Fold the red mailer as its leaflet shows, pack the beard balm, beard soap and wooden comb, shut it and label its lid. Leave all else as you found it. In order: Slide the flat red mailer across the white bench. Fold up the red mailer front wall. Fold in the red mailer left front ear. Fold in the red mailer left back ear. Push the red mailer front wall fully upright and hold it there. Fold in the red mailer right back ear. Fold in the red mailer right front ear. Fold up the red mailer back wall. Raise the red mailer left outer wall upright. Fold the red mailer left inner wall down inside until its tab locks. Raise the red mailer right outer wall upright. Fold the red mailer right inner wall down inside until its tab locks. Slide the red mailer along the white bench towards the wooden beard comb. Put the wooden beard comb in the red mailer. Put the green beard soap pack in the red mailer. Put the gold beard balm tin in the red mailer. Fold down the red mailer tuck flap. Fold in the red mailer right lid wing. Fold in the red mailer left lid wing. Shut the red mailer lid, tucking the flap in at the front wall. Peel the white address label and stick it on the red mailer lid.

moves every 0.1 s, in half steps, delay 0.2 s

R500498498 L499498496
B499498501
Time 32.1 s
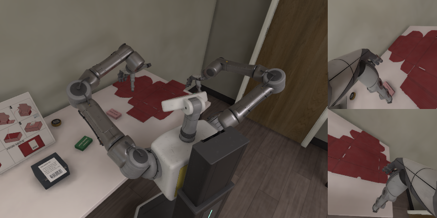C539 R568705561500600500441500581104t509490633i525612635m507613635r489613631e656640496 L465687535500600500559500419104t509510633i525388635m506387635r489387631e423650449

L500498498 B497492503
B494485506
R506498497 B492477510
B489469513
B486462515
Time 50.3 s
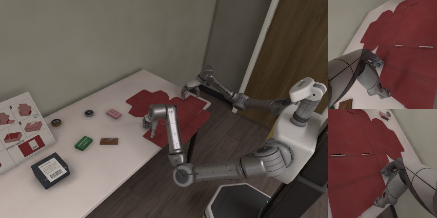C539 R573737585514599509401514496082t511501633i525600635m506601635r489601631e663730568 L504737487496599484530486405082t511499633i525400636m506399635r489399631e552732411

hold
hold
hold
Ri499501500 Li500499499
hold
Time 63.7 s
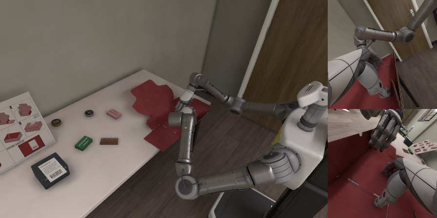C539 R557738545498600500439498421083t511501634i525601635m506601635r489601631e648725553 L562727510525590537463544418083t511498634i525399635m506399635r489399631e552729393

L433430476504492501500
L426434468504490501500t500501499
L417452465504488501500t500501500
L405478475504490501500
Rm502507501 L395498489504492501500
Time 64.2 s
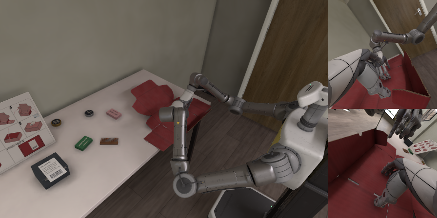C539 R557738545498600500439499421083t511501634i525601635m506601635r489601631e647725553 L546713505522588541468546417083t511498634i525399635m506399635r489399631e547720391

L391510502504490501500
L392514511504490501500
L396520523505490503500
L398522533503488504500
L403530538503488504500
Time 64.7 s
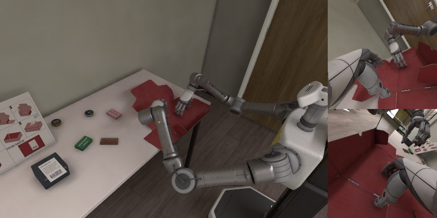C539 R557738545498600500439499421083t511501634i525601635m507601635r489601631e648725553 L517712503518586547475550417084t510499634i525399635m506399635r489399631e545715394

L411544537507490503500
L444570527514492502500
L479586520520496499500
L513566518518498497500
Rm501507502 L538524520512498498500
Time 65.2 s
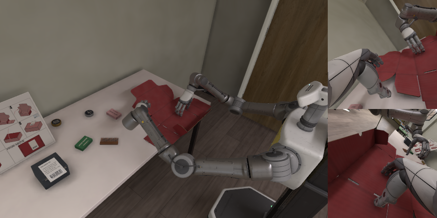C539 R557738545498600500439499421083t511501634i525601635m507601635r489601631e647725553 L493725512514582556482558420084t510499634i525399635m506399635r489399631e545710410

L548484510502500502500e506526473
L549460502492500503500
L552456506480500503500t500498500
L557462517472500505500
L561470527475500506500
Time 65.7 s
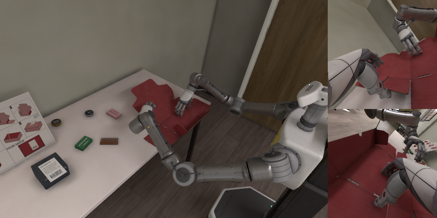C539 R557738545498600500439499421083t510501634i525601635m506600635r489601631e648725553 L503725514513580558482560422085t510500634i525399635m506399635r489399631e548719406

L564480532479500506500t500498500
L559490541480500503500
Rm502508501 L555500550482500503500
L549514555486500502500
L543530554490500502500
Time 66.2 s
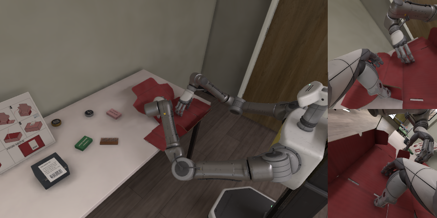C539 R557738545498600500439499421083t511501634i525601635m506601635r489601631e648725553 L519720522509592539480540411084t510499634i525399635m506399635r489399631e546713407

L530542550
L521548541t500498500
L510532523
L503508506500500502500
L494478491
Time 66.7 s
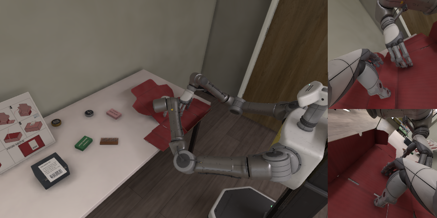C539 R557738545498600500439499421083t511502634i525601635m506601635r489601631e647725553 L527728534508594533479534408083t511498634i525399635m506399635r489399631e549714418

L489456482500500500500
L484436464
L481424448t500501500
L485424432
L496436426498498500500t500502500r500499500
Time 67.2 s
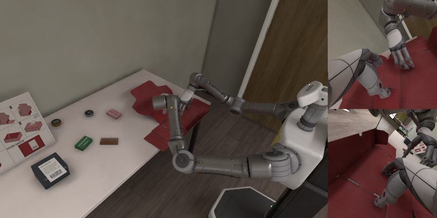C539 R557738545498600500439499421083t511502634i525601635m506601635r489601631e648725553 L525719529507594533479534408082t511497634i525399635m506399635r489399631e547711416

Rm502507501 L521456442492486499500t499505500i500496501m500496500r500496500
L543474467486474498500t499508500i500493501m500492500r500492500
L553488479482470499500i500494500
L553496479479470497500
L551500477481468497500
